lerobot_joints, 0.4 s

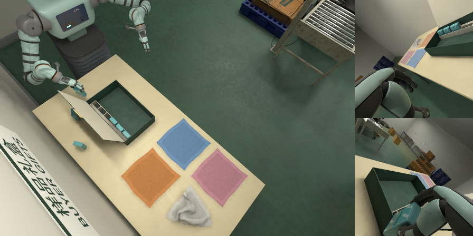R joints 26 37 9 125 91 -111 38, 469 -248 181, 13 12 -98, 85 49 18, 46, tips 13 10 104, 18 68 105, 3 69 105. L joints 37 63 -15 126 78 -92 65, 496 243 202, 17 -4 -99, -95 25 -17, 43, tips 13 -11 104, 18 -67 105, 3 -67 105. Torso joints 237. Base. Camera 1297 -317 1257, -25 33 -91, 68 73 7
{"right_j1.pos": 26.3, "right_j2.pos": 36.9, "right_j3.pos": 8.6, "right_j4.pos": 125.5, "right_j5.pos": 90.8, "right_j6.pos": -111.5, "right_j7.pos": 38.2, "right_grip.pos": 57, "right_thumb_x.pos": 12.8, "right_thumb_y.pos": 9.7, "right_thumb_z.pos": 104.3, "right_index_x.pos": 17.7, "right_index_y.pos": 68.3, "right_index_z.pos": 105.2, "right_middle_x.pos": 3.5, "right_middle_y.pos": 68.8, "right_middle_z.pos": 104.9, "left_j1.pos": 37.0, "left_j2.pos": 62.8, "left_j3.pos": -15.2, "left_j4.pos": 126.4, "left_j5.pos": 77.9, "left_j6.pos": -92.1, "left_j7.pos": 64.6, "left_grip.pos": 54, "left_thumb_x.pos": 12.7, "left_thumb_y.pos": -11.3, "left_thumb_z.pos": 104.3, "left_index_x.pos": 17.6, "left_index_y.pos": -67.2, "left_index_z.pos": 105.4, "left_middle_x.pos": 3.5, "left_middle_y.pos": -67.5, "left_middle_z.pos": 105.5, "t1.pos": 236.9, "forward.pos": 0.0, "left.pos": 0.0, "turn_left.pos": 0.0}

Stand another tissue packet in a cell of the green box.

{"right_j1.pos": 32.7, "right_j2.pos": 31.9, "right_j3.pos": 2.4, "right_j4.pos": 119.5, "right_j5.pos": 79.2, "right_j6.pos": -109.3, "right_j7.pos": 42.6, "right_grip.pos": 39, "right_thumb_x.pos": 13.5, "right_thumb_y.pos": 16.2, "right_thumb_z.pos": 104.5, "right_index_x.pos": 17.6, "right_index_y.pos": 64.5, "right_index_z.pos": 104.5, "right_middle_x.pos": 3.5, "right_middle_y.pos": 66.9, "right_middle_z.pos": 104.9, "left_j1.pos": 37.0, "left_j2.pos": 62.8, "left_j3.pos": -15.2, "left_j4.pos": 126.4, "left_j5.pos": 77.9, "left_j6.pos": -92.1, "left_j7.pos": 64.6, "left_grip.pos": 54, "left_thumb_x.pos": 12.8, "left_thumb_y.pos": -11.3, "left_thumb_z.pos": 104.3, "left_index_x.pos": 17.5, "left_index_y.pos": -67.4, "left_index_z.pos": 105.4, "left_middle_x.pos": 3.4, "left_middle_y.pos": -67.6, "left_middle_z.pos": 105.5, "t1.pos": 236.9, "forward.pos": -0.1, "left.pos": 0.1, "turn_left.pos": 0.0}
